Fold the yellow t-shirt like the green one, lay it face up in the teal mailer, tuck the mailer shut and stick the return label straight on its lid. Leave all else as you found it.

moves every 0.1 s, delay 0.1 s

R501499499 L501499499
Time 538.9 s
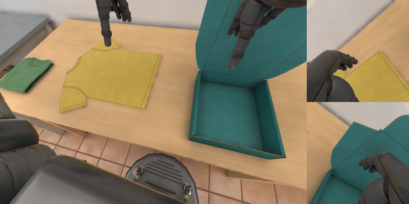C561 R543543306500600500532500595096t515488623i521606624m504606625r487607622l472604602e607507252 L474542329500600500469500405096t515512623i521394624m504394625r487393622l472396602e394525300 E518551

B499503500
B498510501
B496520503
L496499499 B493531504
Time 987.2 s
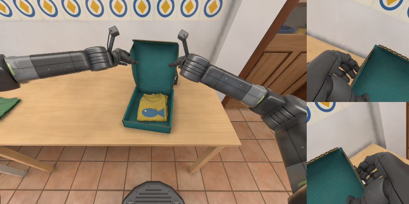C549 R526575375445558561574500567043t515521624i520582625m504576625r487573621l473575609e602570292 L476575383572558538547499412042t515479624i521418625m504425625r487427622l473424609e394538291 E500546

R499501498500481500500i501485499m500498500 L500500498500518499500i500512500m500501500
R498501498500483500500i501484499 L502500499500516499500i500514499
R496501499500486501500i501483498 L502500500500513500500i501515499
R495501499500487501500i502484498 L503500500500512500500i501514499
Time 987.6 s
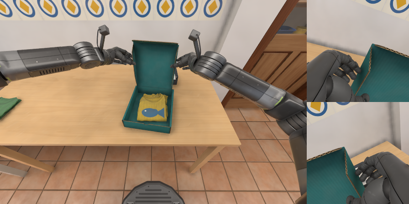C549 R528575374434558548559500581040t515521624i520578625m504573625r487573621l473575609e608569288 L474575383578558522527499404039t515479624i521423625m504427625r487427622l473424609e393533289 E500546

R495501499499486500500i502485498 L503500500500512500500i501512499
R495501498499485500500i502488499e507493495 L504499500500512500500
R497500499500486500500i501494500e508492495 L504499499500513500500
R501499500501486500500i501501501 L502498500500515499500
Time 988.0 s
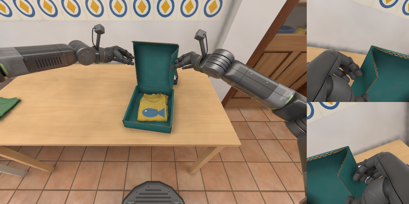C549 R527576373427558537546501589032t515521624i521563623m504573625r487573621l473575609e611568286 L474576383580559512515499401035t515479624i521432625m504427625r487427622l473424609e393535290 E500546

R503499500500485500500i500505502 L500499500500516499500i500502499
R504499501500485500500i500507502 L499498501500515499500i500499500
R504498501500487500500i500508501 L499498501500513500500i500497500
R504498501501488500500i500507500 L498498501500512500500i500495501
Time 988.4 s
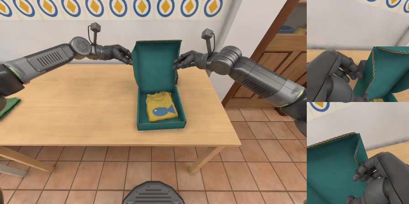C549 R528576373421558520525501597034t515521624i521566625m504573625r487573621l473575609e614564283 L473575383581558493492499400033t515479624i521434624m504427625r487427622l473424609e395550293 E500546

R503499501500490500500 L498499501500511499500i500494501
R502499501500491500500 L498499501500509499500
R502498500500493500500 L499499501501507500500
R501499499500496500500
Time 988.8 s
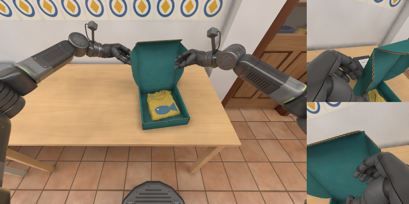C549 R529575374419558508511501599037t515521624i522572625m504573625r487573621l473575609e613564284 L473575383580558481477499403037t515479624i521428625m504427625r487427622l473424609e400554296 E500546

L500499499500501500500
hold
R500498499
Rt500497500i499503500m500503500r500503500l500503500 L499498499t500503500i500497500m500498500r500497500l500498500
R502499498501499500500t500491500i499509500m500509500r500509500l500509500 L497498499501500500500t500508500i500492500m500492500r500491500l500492500
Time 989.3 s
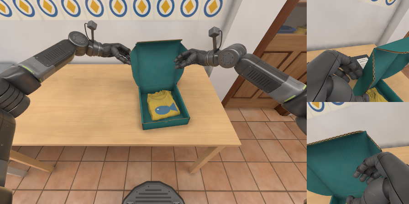C549 R529575373419558507509501600037t515521624i521572625m504573625r487573621l473575609e613564284 L473575383579558479475499403037t515479624i521427626m504427625r487427622l473424610e400554297 E500546

R503499496502498500500i500509500l500509500 L495499499t500509500i500491500m500491500r500491500l500492500
R505499494502497500500 L493499499502501501500m500494500
R505499494502497500500 L492499498502501501500e499498500
R506499494502496499500 L491499498502501501500e498498499
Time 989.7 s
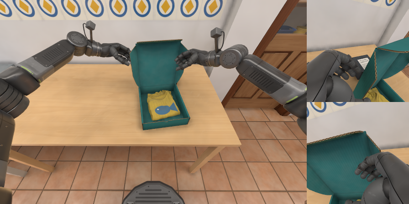C549 R531575372418558505506499600054t515512624i521582625m504581625r487582621l473584609e615564282 L470575384578559480474501403055t515488624i521418626m504418625r487418622l473416610e400554296 E500546

R506498494503496499500 L491499498502501501500e498500498
R507499495503496499500 L490499498503501501500e497502498
R507498495503496499500 L491498498503502500500e498502498
R508499495503496499500 L491499497503502500500
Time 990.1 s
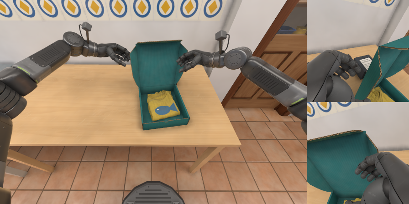C549 R533576370419559503500495600055t515512624i521582625m504582625r487582621l473585609e616565280 L466576383577560481473504404055t515488624i521418626m504418625r487418622l473416610e398555295 E500546

R509499495503495500500 L492499496503501501500
R509499496503495500500 L493499496503501501500
R509499497503494499500 L494498496503502501500
R510498498505492498500 L495498495505503501500
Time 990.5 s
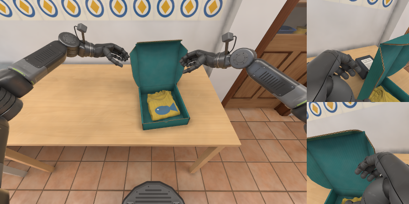C549 R537576369419559500493491599055t515512624i521582625m504582625r487582621l473585609e618567278 L463576382577562482471508405055t515488624i521418626m504418625r487418622l473416610e396555294 E500546

R510499500507489498500 L496498494507503502500
R510499500508488498500 L496499492508503502500
R510498501509487498500 L496498491508504502500
R510497501509487497500 L496498490508504502500
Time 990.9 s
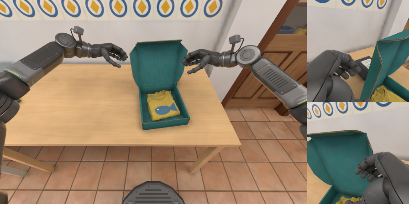C549 R541575369422562494478481596055t515512624i521582625m504582625r487582621l473585609e616570280 L461575380574565485466516407055t515488624i521418626m504418625r487418622l473416610e393557291 E500546

R511497502508487497500 L497497488508504502500
R511497503508487498500 L497497487508504502500
R511498503508488498500e489497512 L497497486507504502500
R510498504508488497500 L498498486507504502500
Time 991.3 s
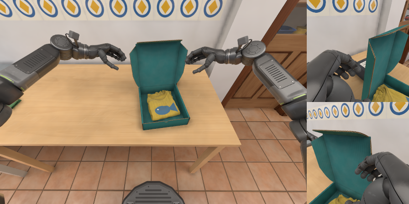C549 R546575370426565487459472587055t515512624i521582625m504582625r487582621l473585609e611571284 L460575376571569488460526412055t515488624i521418626m504418625r487418622l473416610e389558287 E500546

R510497505508489497500 L498498485507504502500
R510498505507489498500 L498498485507503502500
R510497505507489498500 L497497485507503502500
R509497505507490498500 L498497485506503502500
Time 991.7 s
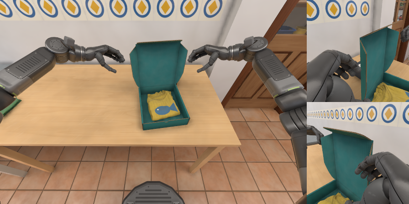C549 R551575372430570482445464576055t515512624i521582625m504582625r487582621l473585609e605568290 L459575370569572492455533417055t515488624i521418626m504418625r487418622l473416610e385559283 E500546

R509497505506491498500 L499497486506503502500e492497492
R509497505506491498500 L499498486505503501500
R508498505505492498500 L499497487505503501500
R506498505505493498500 L499498488504503501500
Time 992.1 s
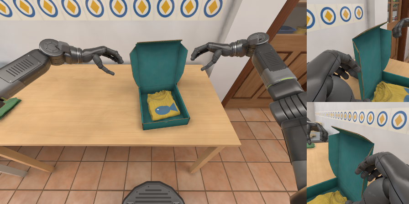C549 R555574375435573480435460564055t515512624i521582625m504582625r487582621l473585609e597563297 L458574365567574495451539422055t515488624i521418626m504418625r487418622l473416610e381558279 E500546

R505498504504494499500 L500498490504502501500
R503498501502496499500 L500499493
hold
R501499498
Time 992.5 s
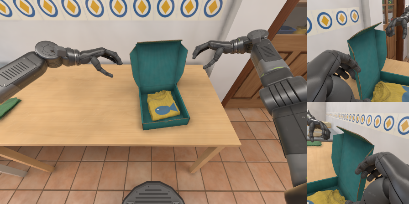C549 R557574376438575478429458557055t515512624i521582625m504582625r487582621l473585609e591557301 L458574362566575497449542425055t515488624i521418626m504418625r487418622l473416610e380559277 E500546

L501498499
hold
hold
hold
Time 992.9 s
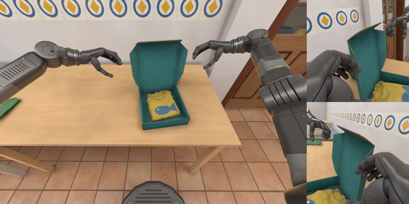C549 R557574376438575478429458557055t515512624i521582625m504582625r487582621l473585609e591557301 L458574362566575497449542425055t515488624i521418626m504418625r487418622l473416610e380559277 E500546

B504500500
B514500500
B527500500
B539500500
B546500500
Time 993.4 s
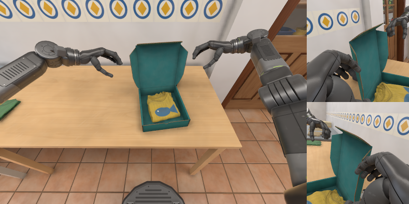C548 R557573377438575479430458557055t515512624i521582625m504582625r487582621l473585609e591557306 L458573363566575498449542425055t515488624i521418626m504418625r487418622l473416610e380559282 E500546

B545500500
B538500500
B525500500
B511500500
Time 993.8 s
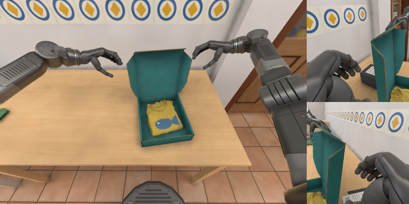C549 R557575376438575477429459558055t515512624i521582625m504582625r487582621l473585609e591557299 L458575361566575496449541424055t515488624i521418626m504418625r487418622l473416610e379558275 E500546

hold
hold
hold
R499502501500500500500
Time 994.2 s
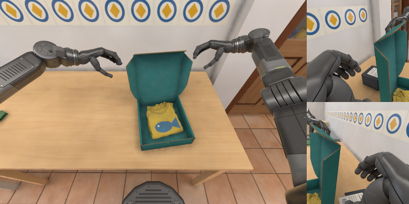C548 R557573376438575478430458557055t515512624i521582625m504582625r487582621l473585609e591557301 L458573362566575498449542425055t515488624i521418626m504418625r487418622l473416610e379559278 E500546

hold
R500500500
hold
hold
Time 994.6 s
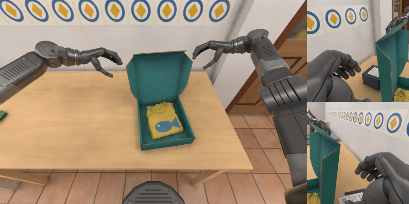C549 R557574376438575478429458557055t515512624i521582625m504582625r487582621l473585609e591557300 L458574362566575497449541425055t515488624i521418626m504418625r487418622l473416610e380559277 E500546

hold
hold
R495499499 L504499501
R491499499 L508499502
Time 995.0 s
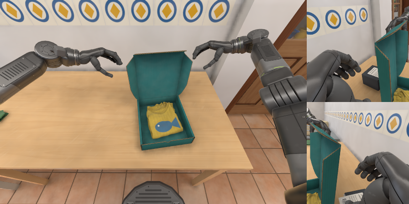C549 R557574376438575478430458557055t515512624i521582625m504582625r487582621l473585609e591558301 L458574362566575497449542425055t515488624i521418626m504418625r487418622l473416610e380559277 E500546

R488499498 L510499502
R488499498 L511499502
R487498498 L512499501
R486499497 L513499500
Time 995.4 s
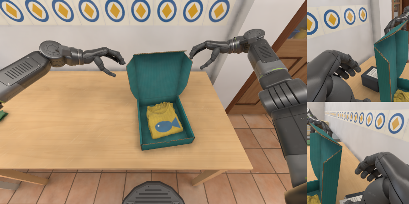C549 R552574376438575478429458557055t515512624i521582625m504582625r487582621l473585609e592560300 L462574363566575497449542425055t515488624i521418626m504418625r487418622l473416610e382559280 E500546

R485499496 L513499500
R485499495 L514498499
R486499495 L514498499
R487499494 L514499498
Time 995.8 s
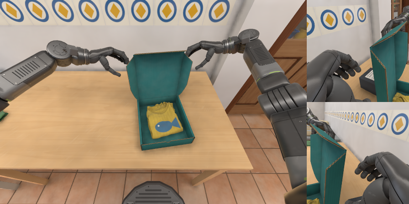C549 R546574375438575478429458557055t515512624i521582625m504582625r487582621l473585609e594564298 L468574363566575497449542425055t515488624i521418626m504418625r487418622l473416610e384559282 E500546

R487498493501501500500 L514499496501500500500
R488499491 L514499492503500500500
R490498487502500500500 L512499489504500501500
R492499484504500501500 L509499487505500501500
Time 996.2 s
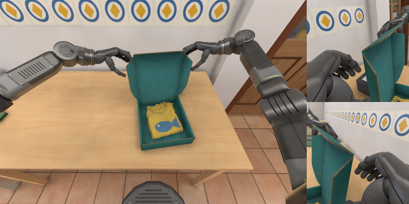C549 R540574372438576479430458557055t515512624i521582625m504582625r487582621l473585609e597568296 L473574362566576499449543426055t515488624i521418626m504418625r487418622l473416610e384558282 E500546

R495498483506500501500e517510487 L507498487506500501500e495496494
R498499483507500501500e517509486 L505499487507500501500e494497493
R500500484508500501500e515509486 L504499487507500501500e494499493
R500501485507500502500e513511486 L503501486507500501500e494501492
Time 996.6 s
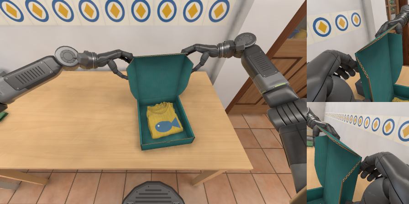C549 R538574366437577486430452553055t515512624i521582625m504582625r487582621l473585609e604572290 L476574357564576506448549430055t515488624i521418626m504418625r487418622l473416610e381557279 E500546

R500500485507500502500 L503501486507501501500e494499493
R501501485507499501500 L502501486506501501500e494501492
R502501486507499501500 L502501487506500501500e494500492
R502500487506500501500 L501501487506500500500e494498492
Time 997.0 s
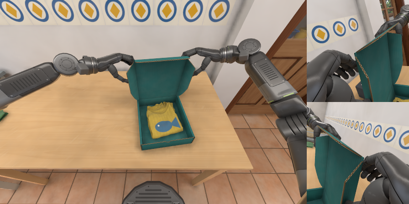C549 R538575361436576494431446548055t515512624i521582625m504582625r487582621l473585609e609576284 L477575352563577513447555435055t515488624i521418626m504418625r487418622l473416610e378557276 E500546

R503502488505500501500 L501502487505500500500e494500492
R503501488505500501500 L501500488505500501500
R504501490505500501500 L500501489504500501500i500501500
R503501491504500501500i500499501 L500500490504500500500
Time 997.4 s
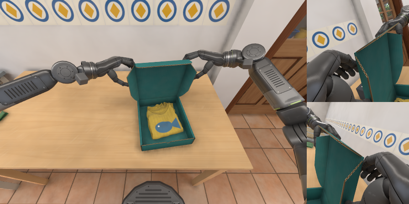C549 R540575356435576500432441543055t515512624i521583625m504582625r487582621l473585609e613578279 L477575348562576519447559439056t515488624i521418626m504418625r487418622l473416610e376556272 E500546

L500501494502500500500
hold
R500500499i500498500 L500499499
hold
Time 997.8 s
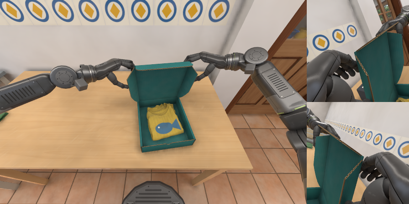C549 R540576355434575502432440542055t515512624i521582626m504582625r487582621l473585609e614579278 L477576346562575521447560441056t515489624i521418626m504418625r487418622l473416610e375556272 E500546

hold
R499499497501500500500 L502499497
R498499495 L503499496501500500500
R497500494501501501500i500499499 L504499495502499499500
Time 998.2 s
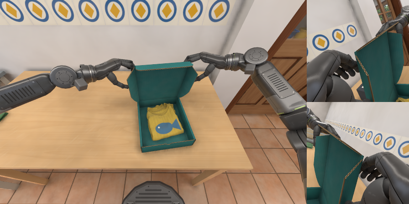C549 R540576355434575503432439541055t515512624i521581626m504582625r487582621l473585609e614579277 L477576346562575521447560441056t515489624i521418626m504418625r487418622l473416610e375556271 E500546

R497500494 L505500495
R496500493501501502500 L506500495501499499500
R496500493i500501500 L506500494501499499500
R495501492502501502500 L506501494502499499500t500499500
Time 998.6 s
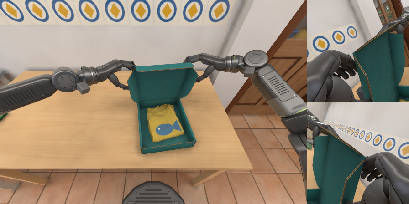C549 R539576352433574504434438542055t515512624i521581625m504582625r487582621l473585609e615581275 L480576344563574523448562441056t515489624i521418626m504418625r487418622l473416610e375554272 E500546

R495501493502501502500 L506501494502499499500
R495502492502501502500 L507501492502499498500
R495501492502501502500 L507501493503499498500t501498500e499517498
R495502492502501502500 L507502493503499498500t502498500e501520499
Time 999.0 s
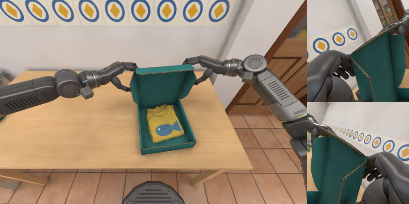C549 R537577350431572507436435541056t515511624i521582625m504582625r487582621l473585609e616583272 L482577342564572526450565442056t514490624i521418626m504418625r487418622l473416610e375556271 E500546

R495501493503501503500 L507501494503499498500
R496502493503502503500t501502500 L506502495503499498500t502497500
R496502493503502502500 L505502495503498499500t502496500
R495502494503501502500t501503500 L505501496503498499500
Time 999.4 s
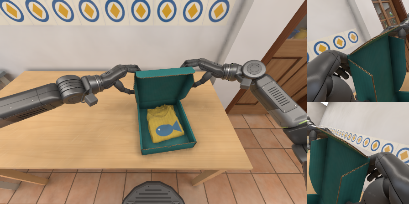C549 R535578348429569511439431540057t515510624i521582625m504582625r487582621l473585609e618585269 L484578340565569530453568444057t515490624i521418626m504418625r487418622l473416610e376565271 E500546

R495502495 L505501497503499499500
R495502495502501502500t501504501i500500501 L504501497503499499500
R496502496 L504501497503499499500t502494501
hold
